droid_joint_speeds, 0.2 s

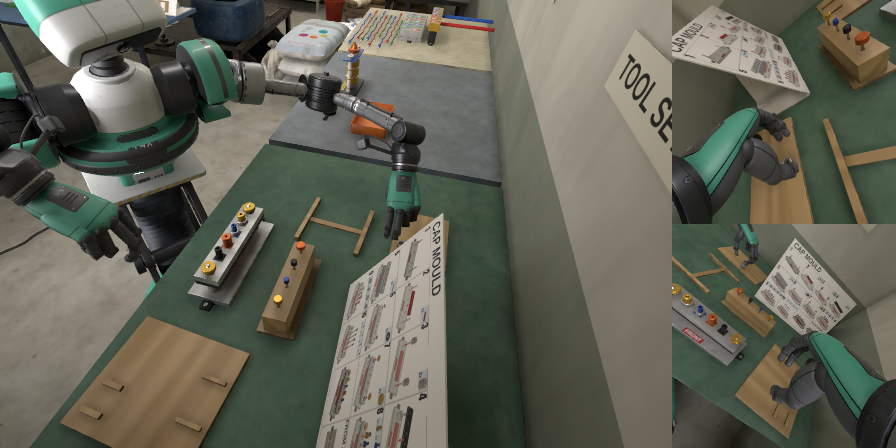R joints 133 66 -104 123 103 -61 14, 436 -133 235, 0 1 -100, 71 70 0, 39, tips 14 20 124, 24 74 125, 6 74 125, -10 40 66, -22 39 60. L joints 58 71 -43 81 100 -67 -40, 549 411 79, 0 -1 -100, -75 66 0, 43, tips 15 -18 125, 24 -76 126, 6 -76 125, -10 -41 66, -21 -39 59. Torso joints 232. Base. Camera 968 -104 702, -56 46 -70, 60 80 4

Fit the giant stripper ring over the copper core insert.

[0.00, 0.00, 0.00, 0.00, 0.00, 0.00, 0.00, 0.60, 0.000, 0.000, 0.000, 0.000, 0.000, 0.000, 0.000, 0.000, 0.000, 0.000, 0.000, 0.000, 0.000, 0.000, 0.000, 0.43, -0.28, -0.25, -0.79, -0.29, 0.07, 0.21, 0.56, 0.000, 0.000, 0.000, 0.000, 0.000, 0.000, 0.000, 0.000, 0.000, 0.000, 0.000, 0.000, 0.000, 0.000, 0.000, 0.001, 0.000, 0.000, 0.00]
